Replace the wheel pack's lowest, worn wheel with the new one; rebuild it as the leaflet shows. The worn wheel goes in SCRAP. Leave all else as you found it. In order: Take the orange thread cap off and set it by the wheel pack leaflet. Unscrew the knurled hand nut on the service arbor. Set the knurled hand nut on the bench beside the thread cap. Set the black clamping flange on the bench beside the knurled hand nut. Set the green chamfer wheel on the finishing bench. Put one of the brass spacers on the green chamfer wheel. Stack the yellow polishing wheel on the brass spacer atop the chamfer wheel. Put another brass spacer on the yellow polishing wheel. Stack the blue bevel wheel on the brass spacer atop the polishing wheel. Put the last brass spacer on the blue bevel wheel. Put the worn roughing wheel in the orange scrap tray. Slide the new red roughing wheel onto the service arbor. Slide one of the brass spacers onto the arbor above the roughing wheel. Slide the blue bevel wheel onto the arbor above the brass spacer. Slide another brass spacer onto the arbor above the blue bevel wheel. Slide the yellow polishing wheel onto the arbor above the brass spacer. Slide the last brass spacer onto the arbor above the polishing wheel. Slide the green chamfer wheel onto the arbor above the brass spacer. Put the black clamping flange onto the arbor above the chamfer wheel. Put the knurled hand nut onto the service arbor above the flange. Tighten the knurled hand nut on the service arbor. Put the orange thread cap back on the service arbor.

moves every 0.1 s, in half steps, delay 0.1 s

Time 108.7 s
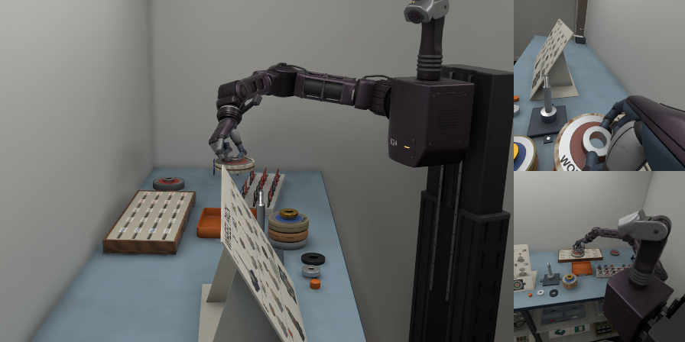C516 R488608642537588471437501422019t515517591i515560592m505538553r491536547l482535543e523567729

R483572536500494500500e502544514
R493558519e500528504
R498538508
R502518501
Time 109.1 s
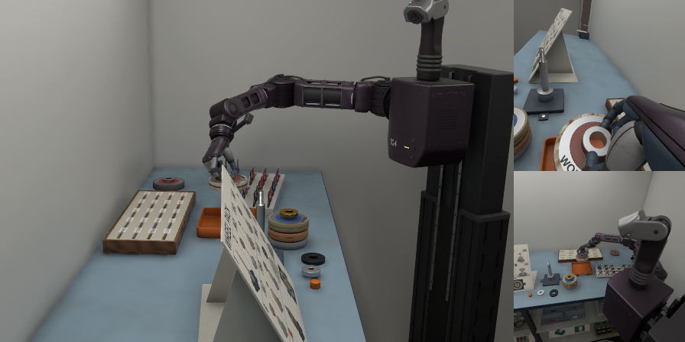C516 R485621647538588472439501421019t515517591i515560592m505538553r491536547l482535543e523574731

hold
hold
hold
R504506500
R505520498
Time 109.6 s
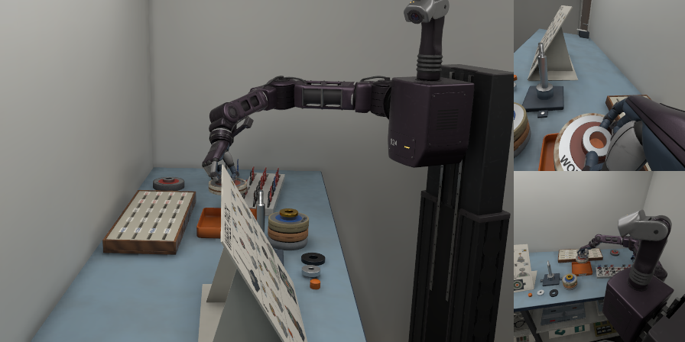C516 R485622647538588472439501421019t515517591i515560592m505538553r491536547l482535543e523575730

R505544498
R505562498
R507574499
R505574498
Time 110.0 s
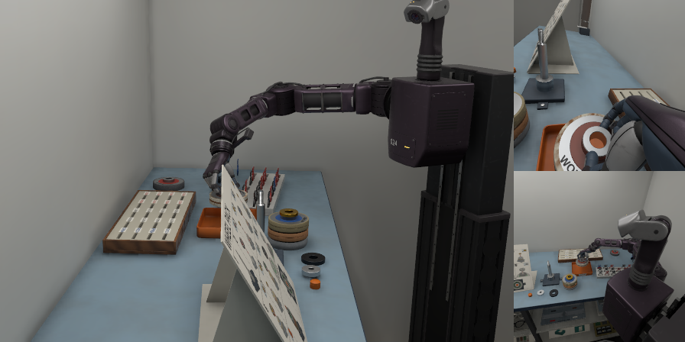C516 R486633647538588472439501421019t515517591i515560592m505538553r491536547l482535543e523581730

R505568498
R503556499
R504538500
R503524499t501510497i501489495e501510494
